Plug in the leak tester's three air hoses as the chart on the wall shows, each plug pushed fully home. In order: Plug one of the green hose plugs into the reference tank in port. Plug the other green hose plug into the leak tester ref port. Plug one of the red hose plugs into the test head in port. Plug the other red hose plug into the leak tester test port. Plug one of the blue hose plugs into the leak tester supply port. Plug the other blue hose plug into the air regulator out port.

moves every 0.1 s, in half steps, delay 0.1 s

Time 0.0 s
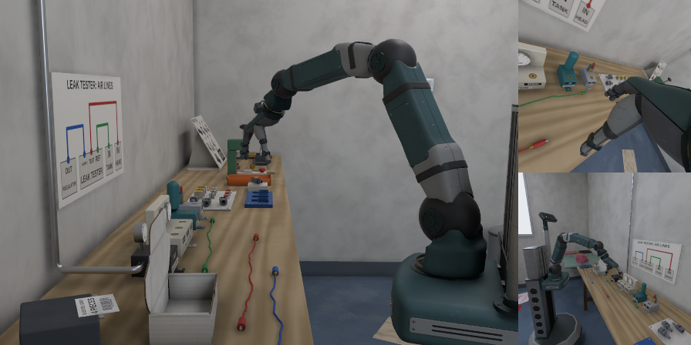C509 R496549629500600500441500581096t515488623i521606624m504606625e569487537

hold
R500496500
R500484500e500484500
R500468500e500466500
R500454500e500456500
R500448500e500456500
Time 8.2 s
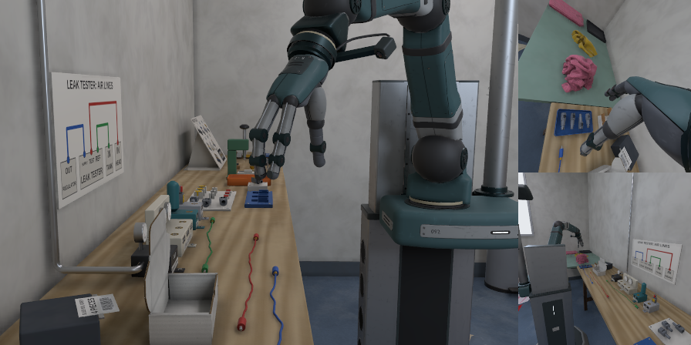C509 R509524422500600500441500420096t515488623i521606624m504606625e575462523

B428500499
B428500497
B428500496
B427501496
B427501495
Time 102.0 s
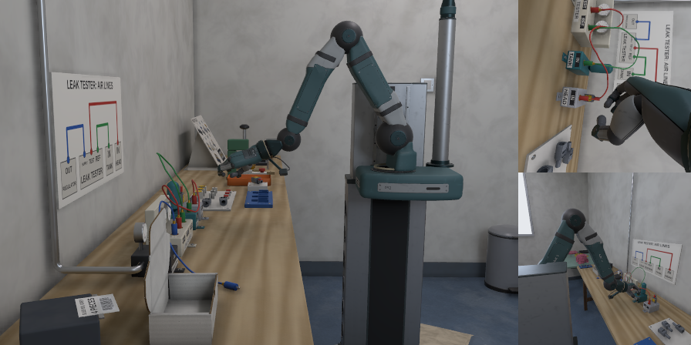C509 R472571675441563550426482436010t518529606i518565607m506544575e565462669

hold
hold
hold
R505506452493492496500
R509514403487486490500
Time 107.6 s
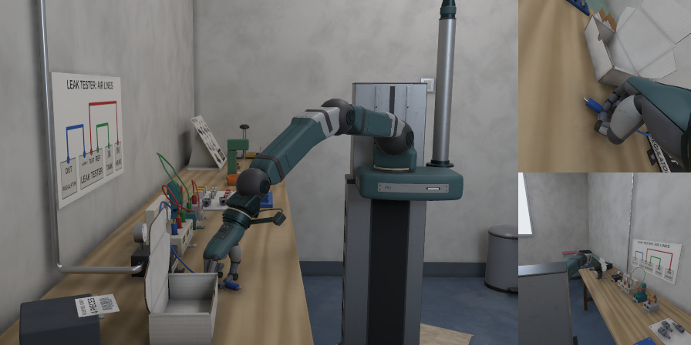C509 R479606520500600499433500425000t518536606i519553608m507544571e549520605

Rm500500497
Rm500500497
R500494500t500507497i501493496m500500497
R502472501499498502500t501509496i502492495m500500497
R501442503499494506500m500500497
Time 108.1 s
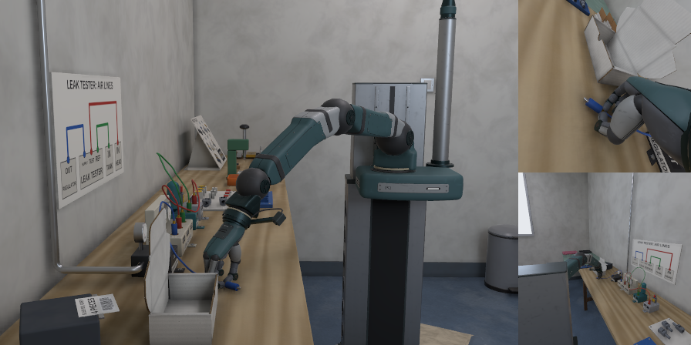C509 R479605520500600499433500425000t518536606i519552608m507544567e549519606

R500408507500486516500
R501390514501478526500i499492495m500501498
R498390522501468538500
R496402526504464549500
R490422529505464554500
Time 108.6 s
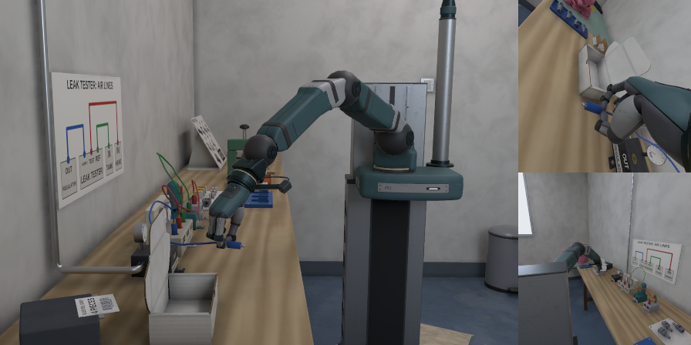C509 R478581522480598497448487415000t518537606i524552608m507545563e554498611

R484442530507466560500
R479460532508470561500
R476470532510474562500
R473476533513478564500
R469482533514482566500
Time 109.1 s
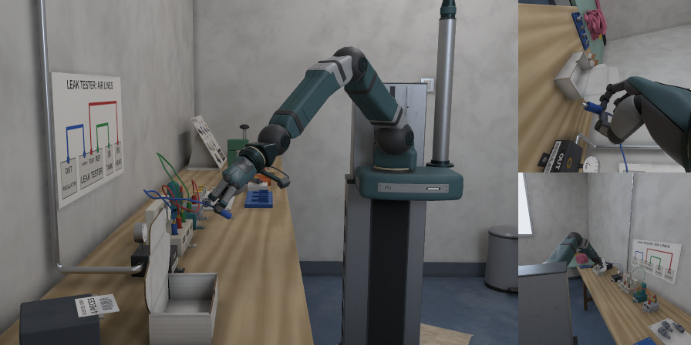C509 R472564531428569489491476403000t517537606i524552608m507545563e559484620

R456492535514488566500
R443502538515494565500
R425514537516500559500
R414526535515506549500
R421530528509508531500
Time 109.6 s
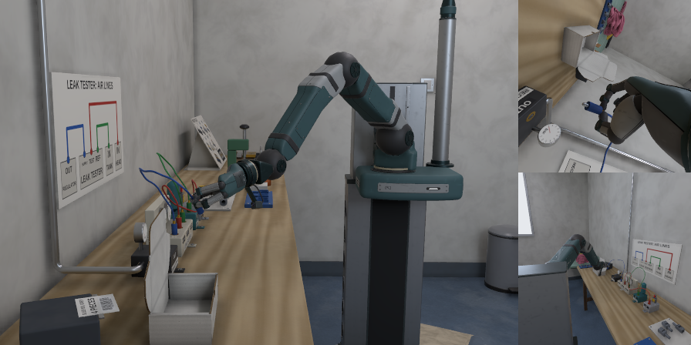C509 R458562540403524489508489401000t517537606i524552608m507545563e553490620

R440526518504506516500
R470514508502504508500
R491506504
hold
hold
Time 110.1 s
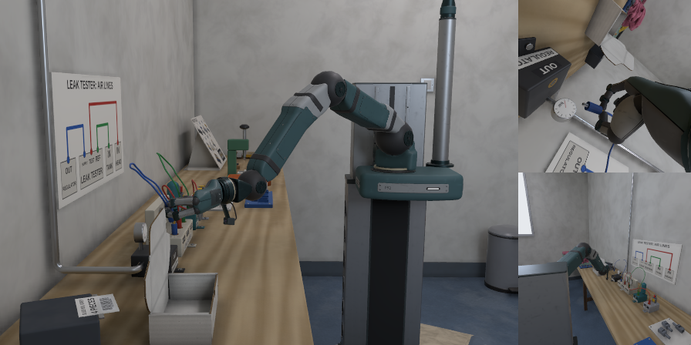C509 R445567544400508494505496400000t517537606i524552608m507545563e545501618

hold
hold
R488522497483502493500
R474542496469504489500
R474548496471502490500
R486542496481502493500
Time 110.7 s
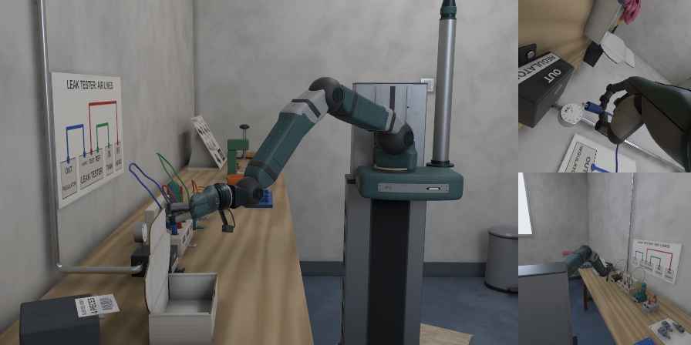C509 R442572544401512495503484401000t517537606i524552608m507545563e543507618

R494534499489500496500
R497528498
R498514499
hold
hold
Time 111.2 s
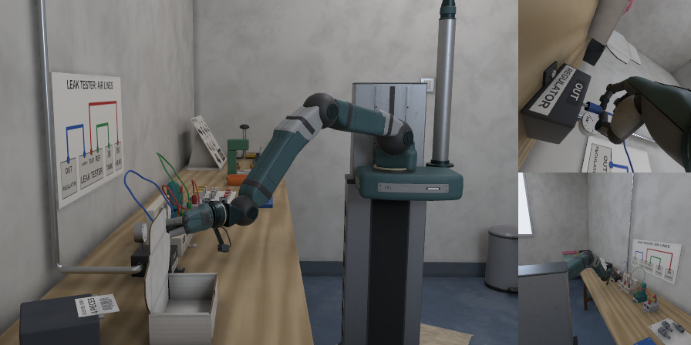C509 R439580543401515494502474403000t517537606i524552608m507545563e540516616

R500500500
hold
R502504501
R502506501
R502508501
R500506500499500497500
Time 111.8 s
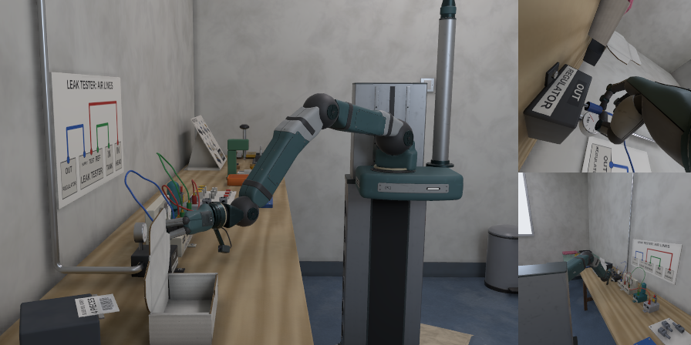C509 R440581543401515494502474403000t517537606i524552608m507545563e540516616

R503504502499500483500
R505502503498502468500
R504502505498502460500
R504502505500504453500
R504504505497508450500
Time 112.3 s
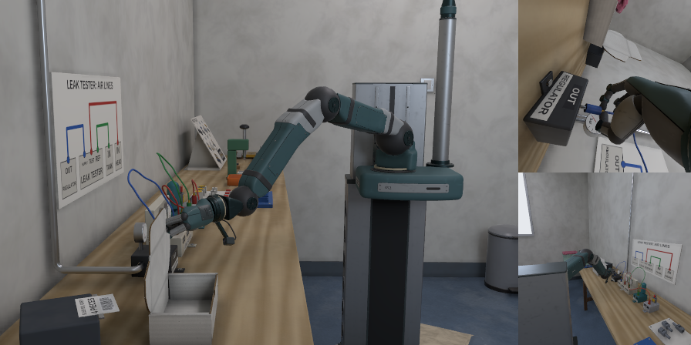C509 R440582544406534494496473404000t517537606i524552608m507545563e541511617

R506506506498510452500
R504510505499506469500
R503516502
R502516501502500497500
R503516502
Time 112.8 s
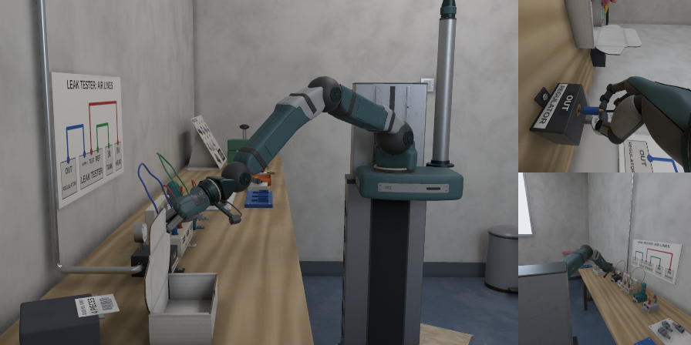C509 R441582544421561498482474405000t517537606i524552608m507545563e543505619

R503516502
hold
hold
hold
R504526505t502510495i497490494
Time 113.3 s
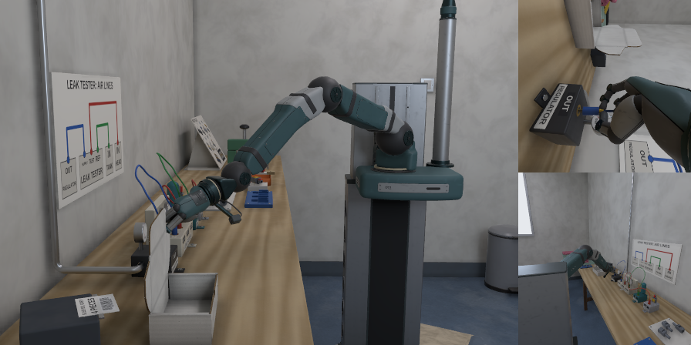C509 R441582544421562498482475405000t517537606i524552608m507545563e543505619

R505538508t502512494i497489493
R505548508i498488493
R503554506i501487493
R502560504
R501562505
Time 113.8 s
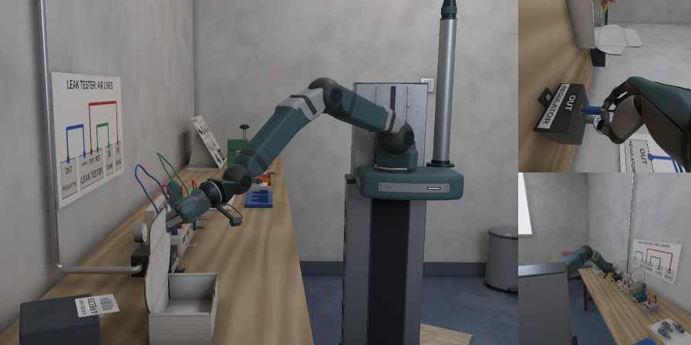C509 R442585545421562498482474405000t515539605i519554606m507545563e542506619

R502546504
R502544504
R502530501
R502514501
R500504500
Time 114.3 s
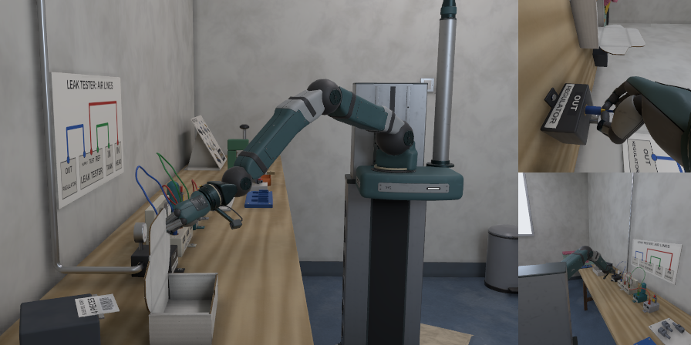C509 R442585545422562498482474405000t515539605i519553606m507545563e542507619

R500496500
R500496500
hold
hold
hold
hold
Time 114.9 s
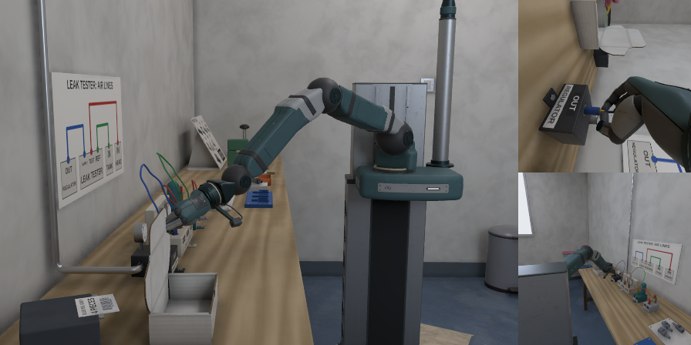C509 R442585545422562499482476405000t515538606i519552607m507545563e542506619

hold
Rt504512493
Rt503507495i501494495m500500502
Rt503498499i500505499m500500504
Rt502492502i498512501m500497508
Rt502491501i498513501m499499509
Rt501492501m499500508
Rt500496500i499503500m499502506
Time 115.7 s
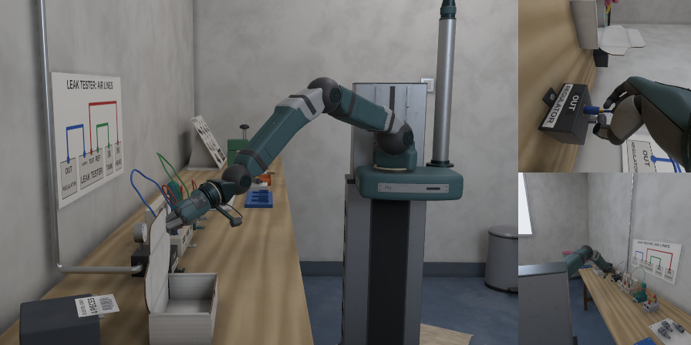C509 R442584545422562499482476405008t518530607i518564608m506543572e542505619

R500500500t500499500m500501505
R503498499t500501500i500499500
R515492498500498500500
R534486494500496500500
R558474492500494500500m500500499
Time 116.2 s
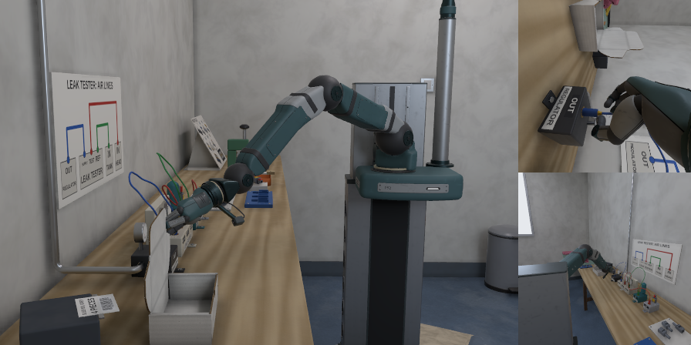C509 R444583544422562498483475405011t518529607i517565608m506544577e543504619

R578460490500492500500m500500498
R590448489500490500500
R591444491501490498500m500500498
R559464495501494498500
R522488499
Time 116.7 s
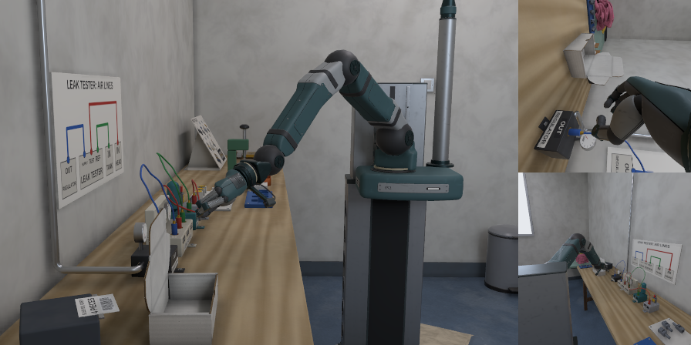C509 R466571542422562492491475404010t518529607i517565608m506544575e554487621

hold
R499500497500500500500
hold
R500500500
hold
hold
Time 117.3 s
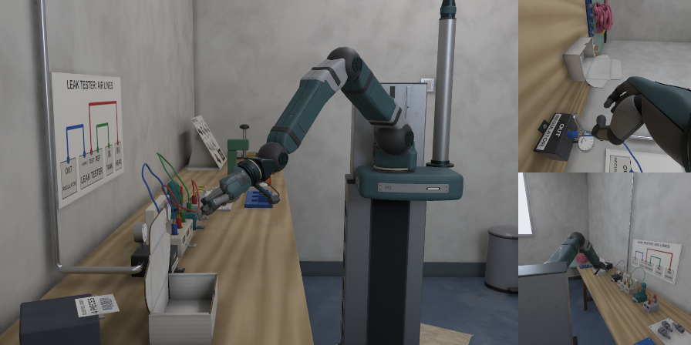C509 R467571542422562491491475403010t518529607i517565608m506544574e556485622

hold
R532494501500496500500t499489500i499512499
R566486499500492500500t497482508i498518509
R585472497500490500500t496482510
R590464497500490500500t498489508i499511508
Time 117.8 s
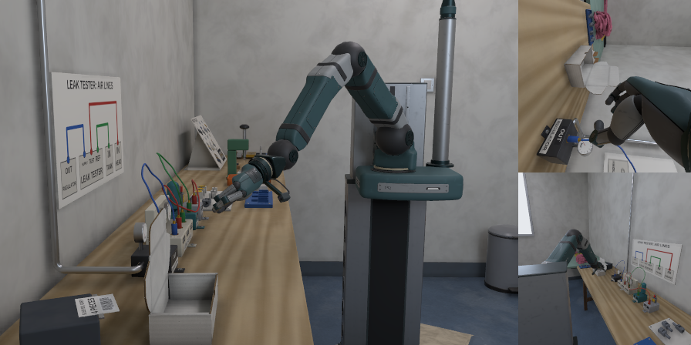C509 R476568542422562488495475403029t516517611i516579613m506544574e559481623

R582458500500490500500t499495504
R571454498500490500500t500498501
R555460498501492498500t500499501
R538468499
R520482498
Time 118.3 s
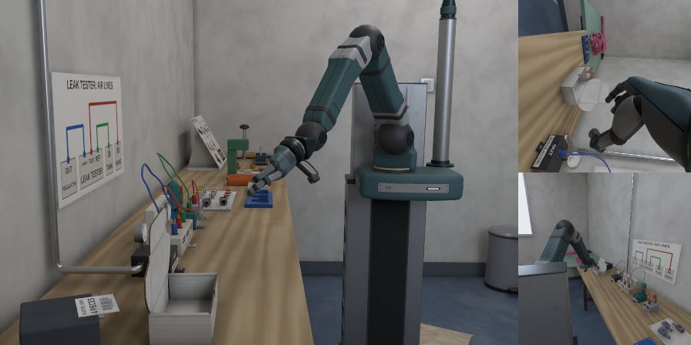C509 R496557541424562482503476403041t515509618i515586618m506544574e573468630

R506494497500498500500
R501500498
hold
hold
hold
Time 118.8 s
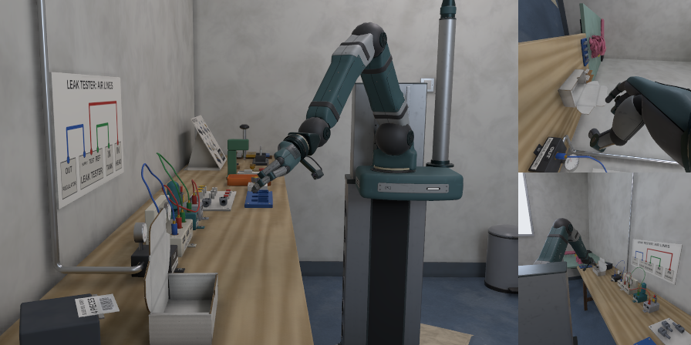C509 R497556541424562481504476403041t515509618i515586618m506544574e574468630

hold
hold
hold
hold
hold
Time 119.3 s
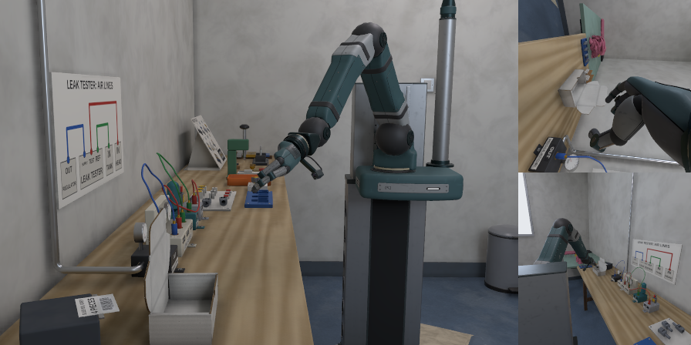C509 R497556541424562481504476403041t515509618i515586618m506544574e574468630

done
